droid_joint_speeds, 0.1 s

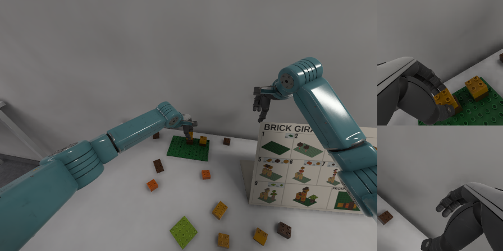R joints 63 28 -32 89 31 -94 33, 620 -249 222, -1 2 -100, 99 -11 -2, 56, tips 15 11 124, 21 82 125, 4 82 125. L joints 69 10 -68 61 42 -54 48, 646 15 76, -3 -24 -97, -99 11 0, 25, tips 15 -26 124, 20 -66 126, 4 -66 126. Torso joints 311. Base. Head 2 42. Camera 151 3 573, 74 3 -67, 4 -100 0

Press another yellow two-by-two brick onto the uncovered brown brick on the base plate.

[0.00, 0.00, 0.00, 0.00, 0.00, 0.01, 0.00, 0.41, 0.000, 0.000, 0.000, 0.000, 0.000, 0.000, 0.000, 0.000, 0.000, 0.01, -0.08, 0.01, -0.16, 0.02, 0.05, -0.07, 0.89, 0.000, 0.000, 0.000, 0.000, 0.000, 0.000, 0.000, 0.000, 0.000, 0.000, 0.000, 0.000, 0.00, 0.00, 0.00]
